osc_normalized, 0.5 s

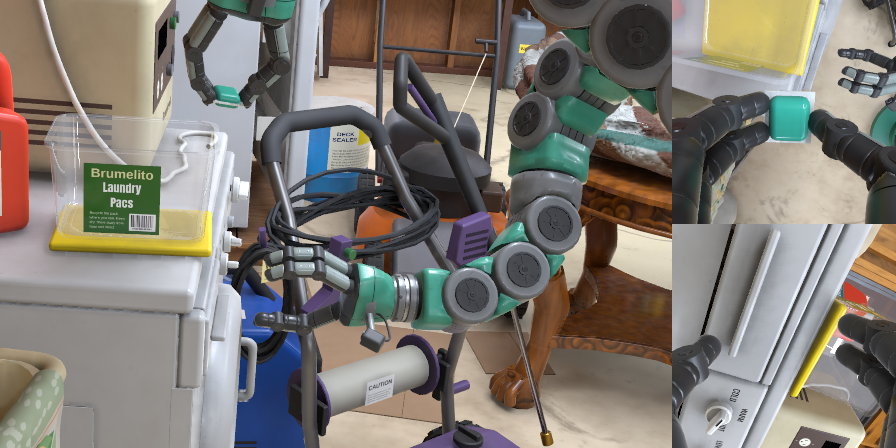R 730 -120 836, 95 32 4, -17 41 90, 81, tips 0 -53 146, 12 45 147, -12 45 147. L 787 -51 1096, 23 -10 -97, -90 -41 -17, 25, tips 0 25 145, 12 -18 147, -12 -17 146. Camera 497 1088 1379, 13 -93 -34, -98 -17 9

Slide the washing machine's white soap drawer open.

[-0.050, 0.064, -0.178, 0.677, 0.052, -0.046, 0.27, 0.000, 0.082, 0.000, 0.000, -0.085, 0.000, 0.000, -0.086, 0.000, 0.000, -0.001, 0.000, 0.000, 0.000, 0.000, 0.84, 0.000, -0.010, -0.001, 0.000, -0.002, -0.001, 0.000, 0.000, 0.000]
